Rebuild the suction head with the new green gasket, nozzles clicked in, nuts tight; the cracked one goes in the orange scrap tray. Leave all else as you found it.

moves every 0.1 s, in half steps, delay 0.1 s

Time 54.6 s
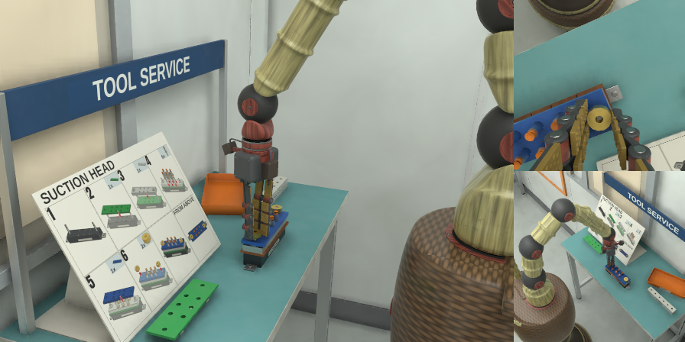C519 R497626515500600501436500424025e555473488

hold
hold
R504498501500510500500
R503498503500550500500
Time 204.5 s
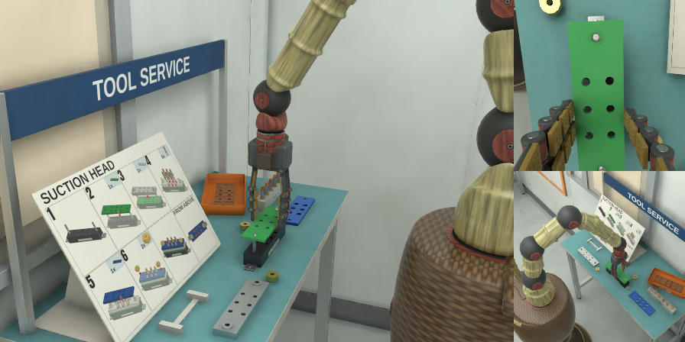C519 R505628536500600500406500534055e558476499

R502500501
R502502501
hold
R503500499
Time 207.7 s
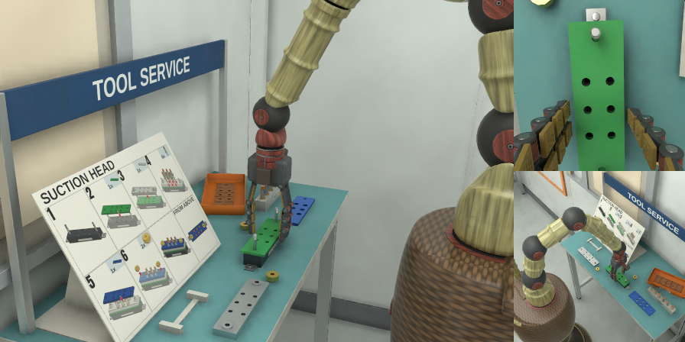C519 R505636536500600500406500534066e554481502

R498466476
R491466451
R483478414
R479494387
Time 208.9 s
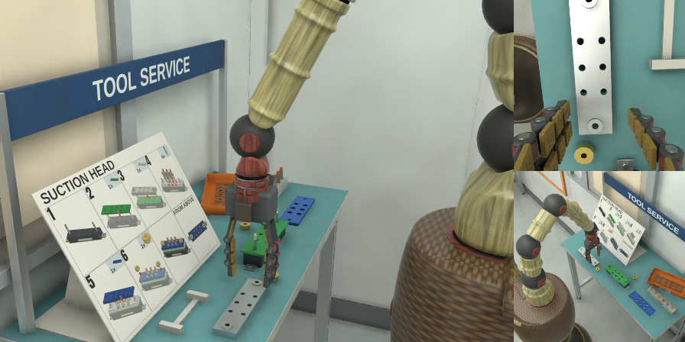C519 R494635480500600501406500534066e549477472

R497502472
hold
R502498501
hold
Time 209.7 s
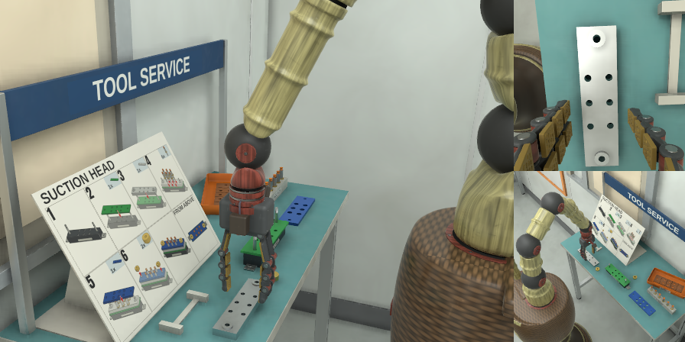C519 R492636472500600500406500534066e548478468

R502520501
R502522501
R502520501
R502512501
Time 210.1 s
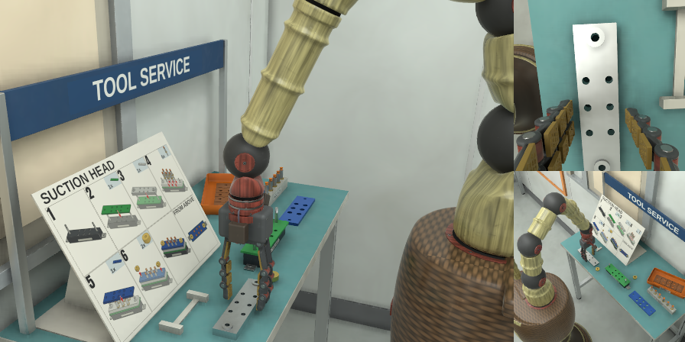C519 R492641472501600500406500535060e545481469

R502504501
hold
hold
R504496501499500502476
hold
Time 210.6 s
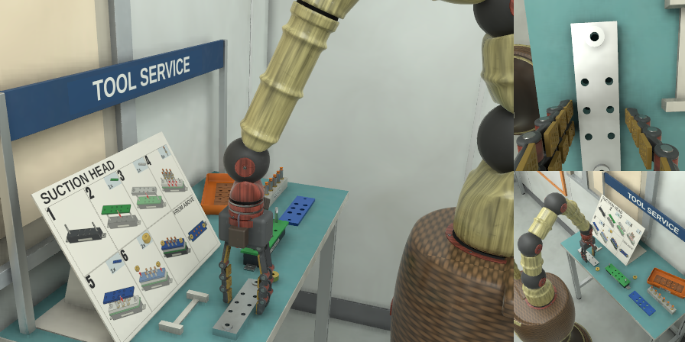C519 R492642472500600500406500535060e544482469

hold
R502498501
hold
hold
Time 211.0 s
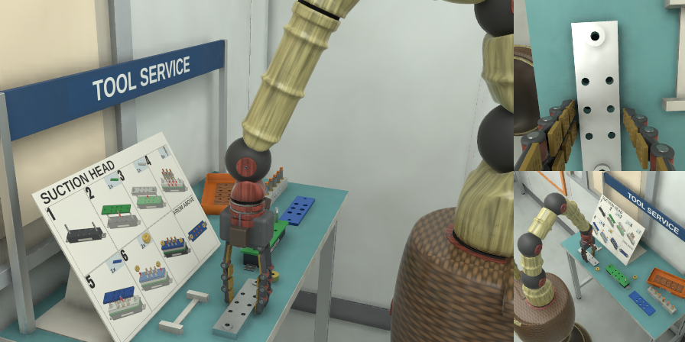C519 R492642472500600500406500535051e544482469

hold
hold
hold
hold
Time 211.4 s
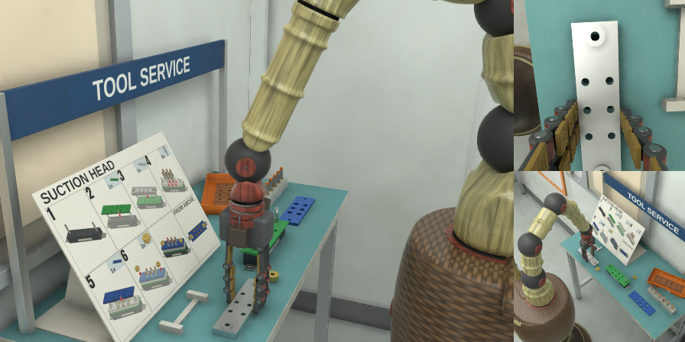C519 R492643472500600500406500535045e544482469

R502494501
R503478503
R504456512
R509432535
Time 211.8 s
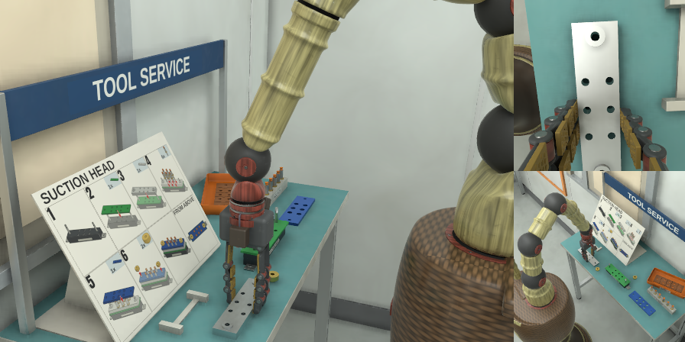C519 R492642472500600500406500535045e545481469

R516416560
R519414587
R521424606
R525448620501500498500
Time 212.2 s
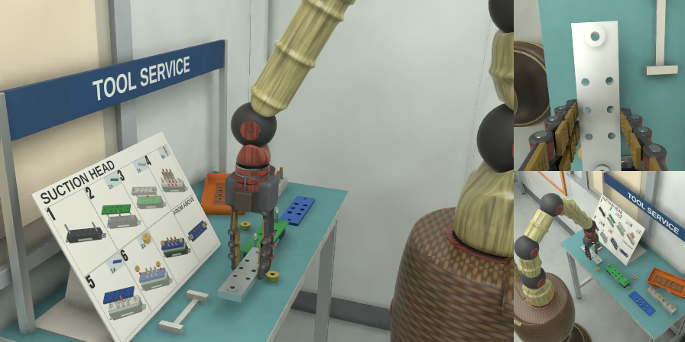C519 R495627483499600500406499535045e556472474

R527470627
R529486632
R529494632
R529498628
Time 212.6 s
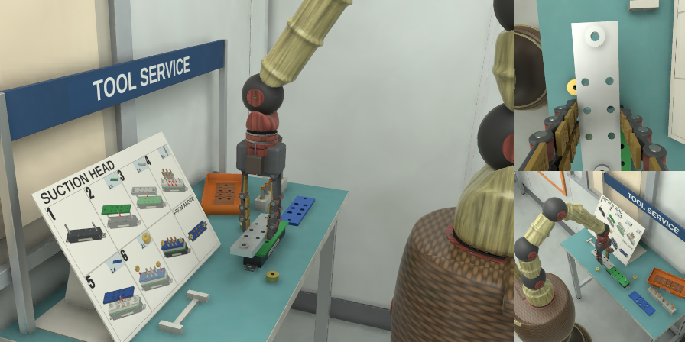C519 R499620509500600499406500535045e561469484

R526500616
R519506589
R514512558
R508510526
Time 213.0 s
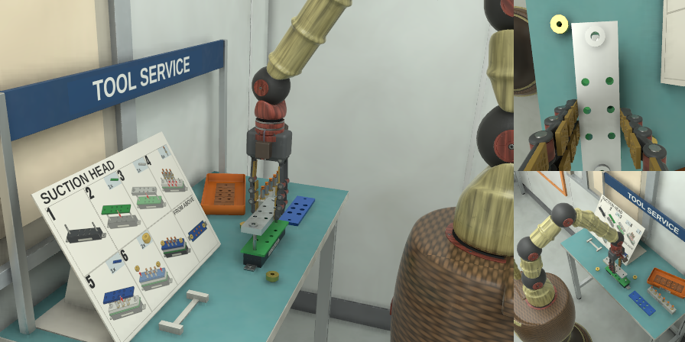C519 R504620532500600499406500535045e562472495

hold
hold
R503494499
hold
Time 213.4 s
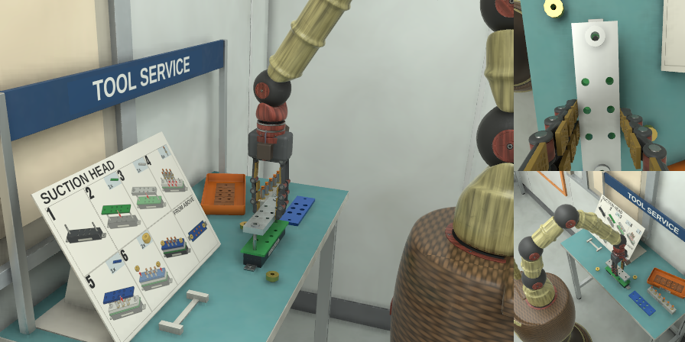C519 R505622536500600500406500535045e561473497

R502498501
R502500501
R502502501
R502504501
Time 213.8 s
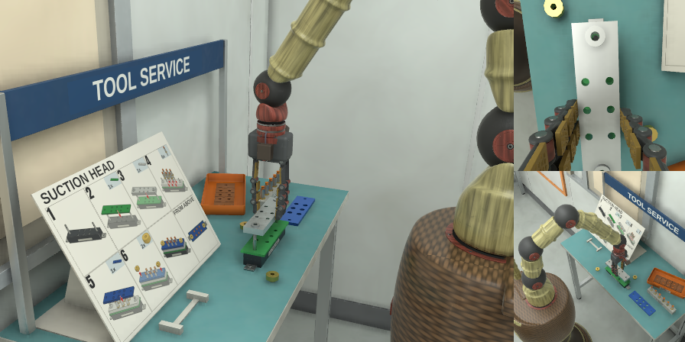C519 R505623536500600500406500535045e561473497

R503506499
R503506499
R503504499
R502504501
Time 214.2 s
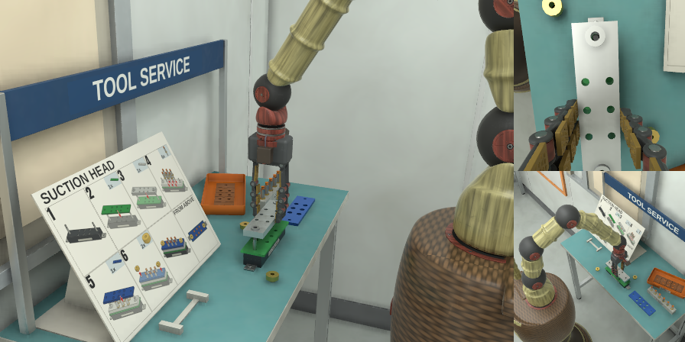C519 R505625536500600500406500535045e560474498

R502506501
R502506501
R503502499
R503500499
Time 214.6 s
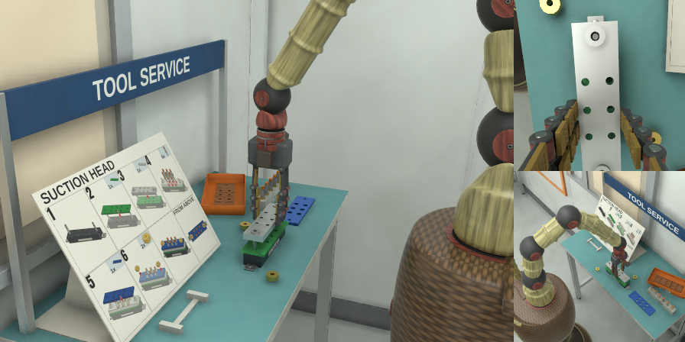C519 R505627536500600500406500535045e559475499

hold
R503498499
R502498501
R502500501
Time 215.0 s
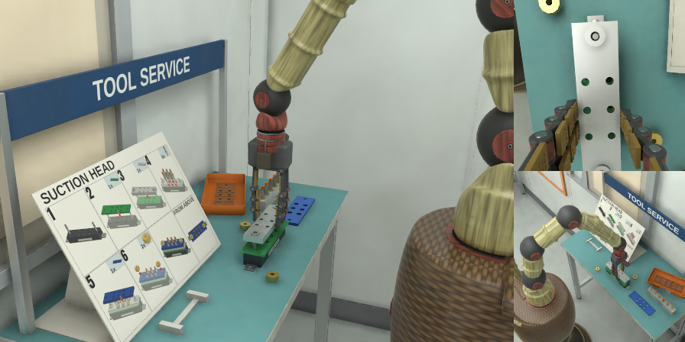C519 R505628536500600500406500535045e558476499

R502502501
R503504499
R503506499
R503506499
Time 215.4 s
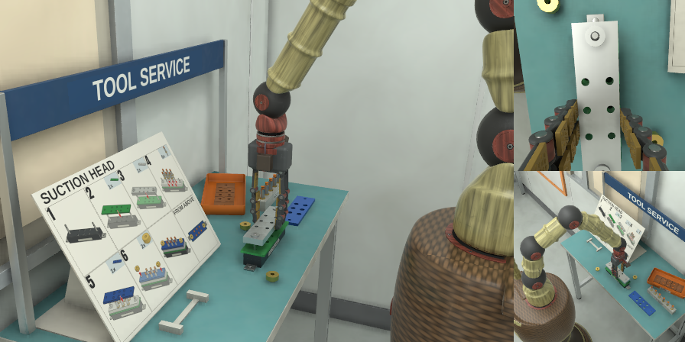C519 R505629536500600500406500535045e558477499

R502508501
R502508501
R503506499
R503504499
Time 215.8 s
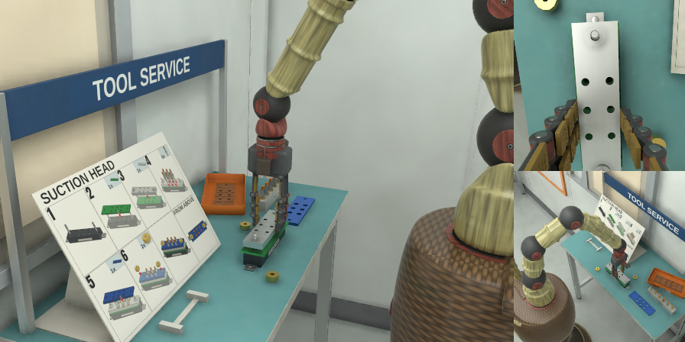C519 R505631536500600500406500535045e556478500

R503504499
R502506501
hold
hold
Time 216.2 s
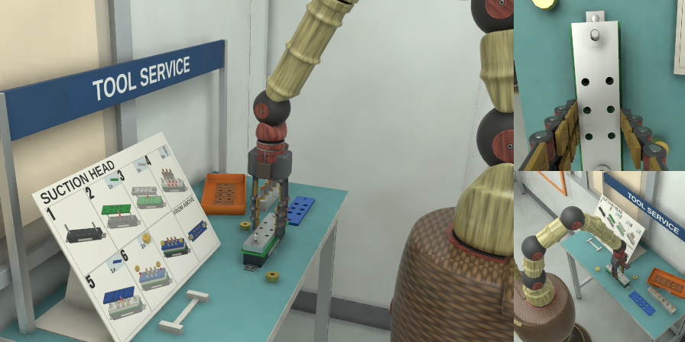C519 R505634536500600500406500535045e556479501

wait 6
R503498499500500500510
hold
hold
hold
hold
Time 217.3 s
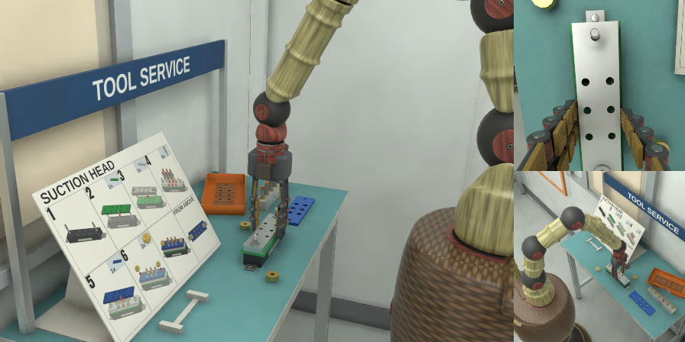C519 R505634536500600500406500535051e555479501

hold
R502490501
R502470501
R502456501
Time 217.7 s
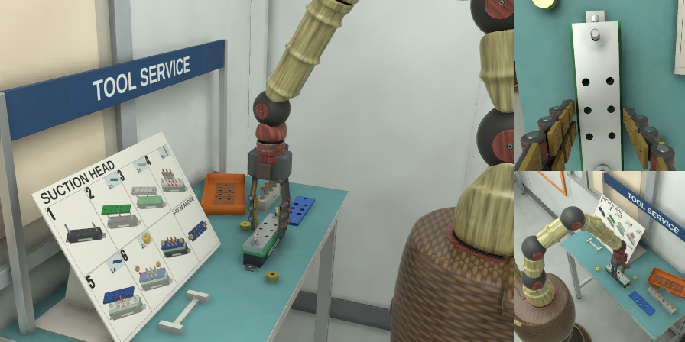C519 R505633536500600500406500535055e555479501

R503466499
hold
hold
hold
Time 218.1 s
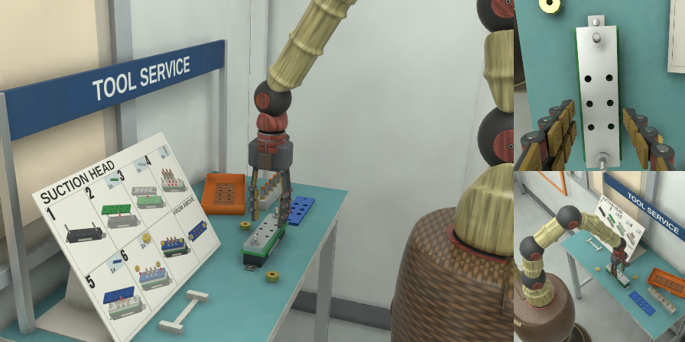C519 R505628536500600500406500535055e558476499

hold
R502480520500516500466
R502464545500538500500
R498460586500566500500
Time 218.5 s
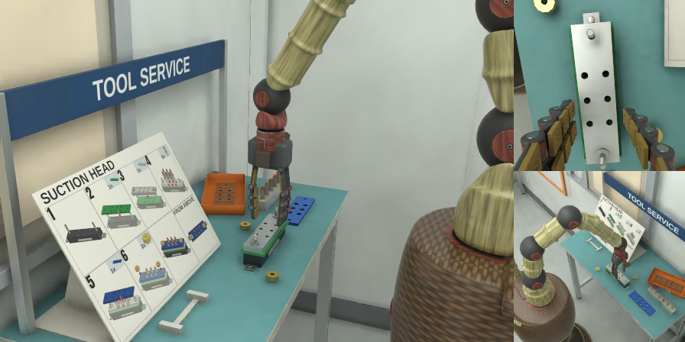C519 R505626539500600500409500542055e558476499

R498470618500590500500
R498484638500608500500
R498494643500616500500
R499498641503616499500
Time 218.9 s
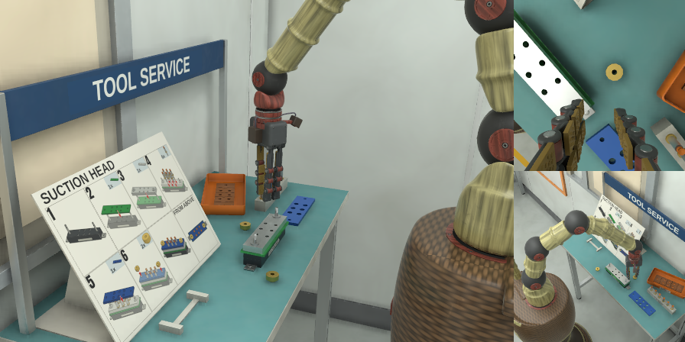C519 R504621563500600499455501589030e559478509

R498502637503610499500
R498514611503590499500
R500530580503566499500
R501536540504536499500
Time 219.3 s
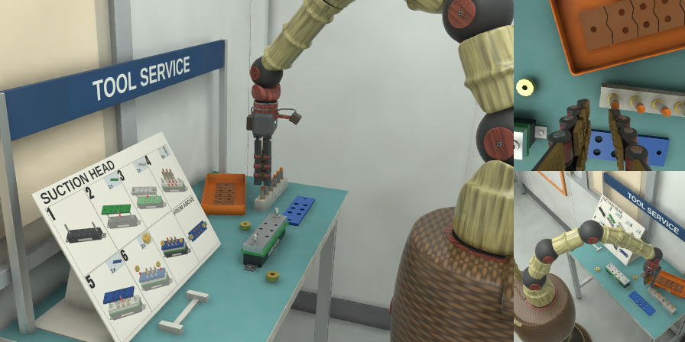C519 R503623589500600498524501597021e557488525

R501534511
R499528496
R500520494
R499510497
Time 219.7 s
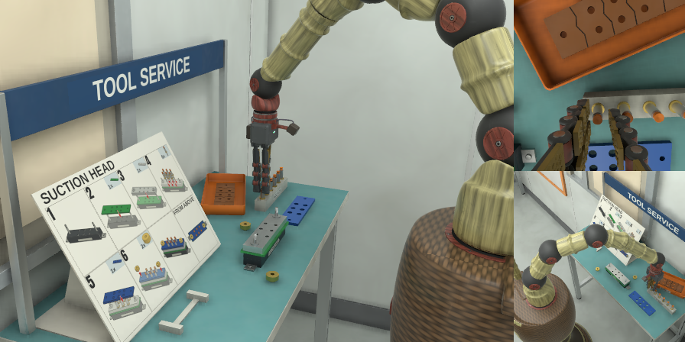C519 R503631592500600500534500594021e555494529

R501502498
hold
hold
hold
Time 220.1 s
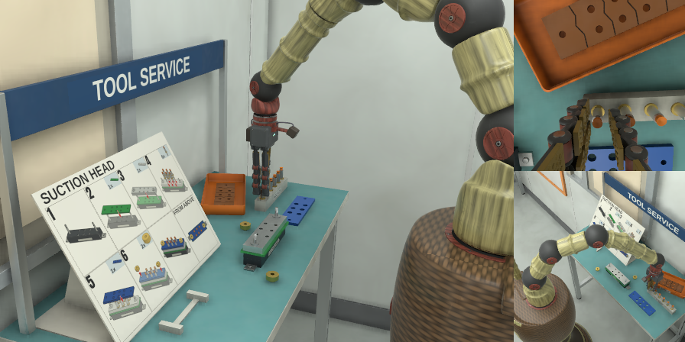C519 R503632593500600500534500594021e554495530

hold
R499496496
hold
R499496496
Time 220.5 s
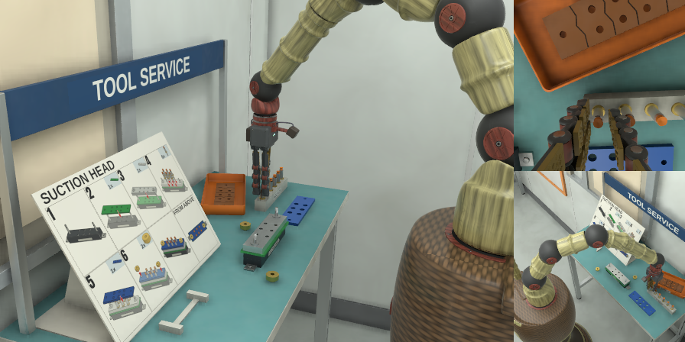C519 R503632592500600500534500594021e554495530

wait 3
R501496496500500500479
hold
hold
R501496498
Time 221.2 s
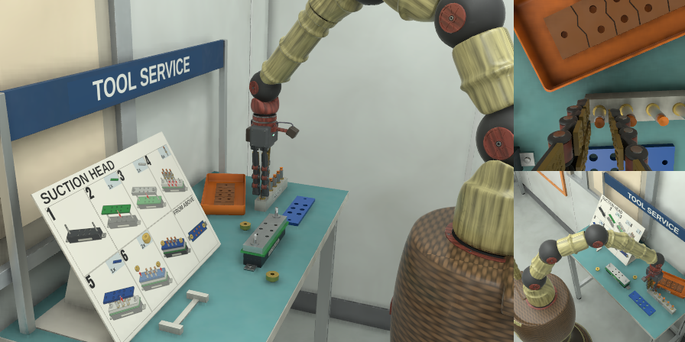C519 R503632592500600500534500594020e554495530

hold
hold
hold
hold
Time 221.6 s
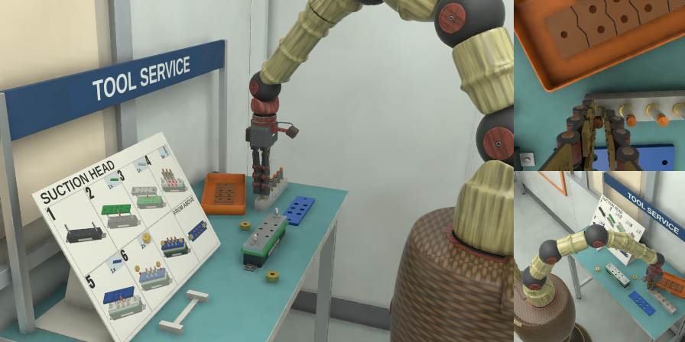C519 R503632592500600500534500594009e554495530

hold
hold
R501480496
R501450496
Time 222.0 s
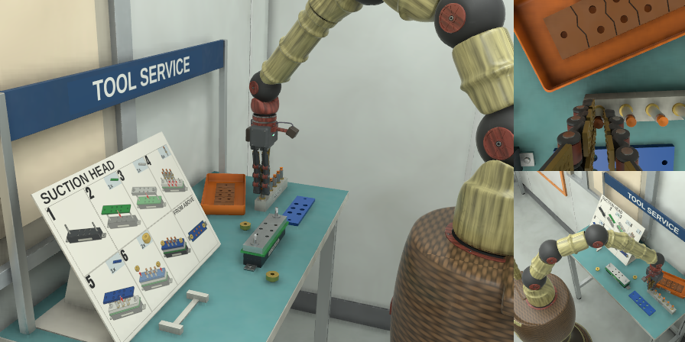C519 R503632592500600500534500594008e554495530

R499432483
R502438456
R502458420
R502472389
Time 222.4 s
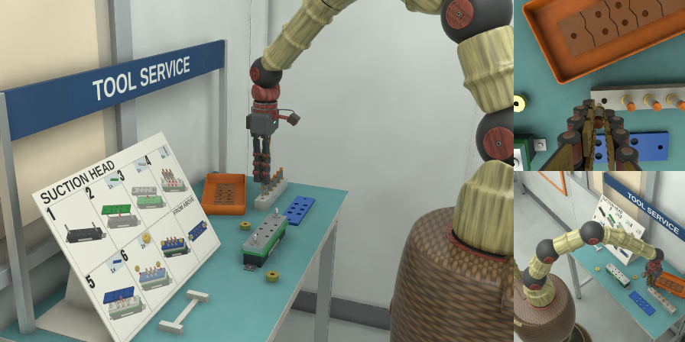C519 R503622589500600501534499594008e557488524

R502484368
R503488360
R503490360
R503490360
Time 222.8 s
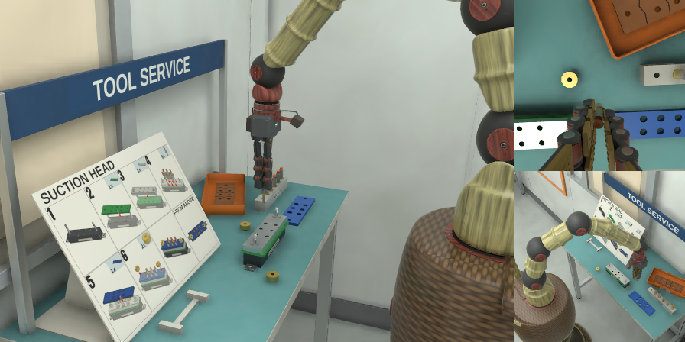C519 R503618563500600501534499594008e560478509

R504492362
R504494370
R505500392
R502510425
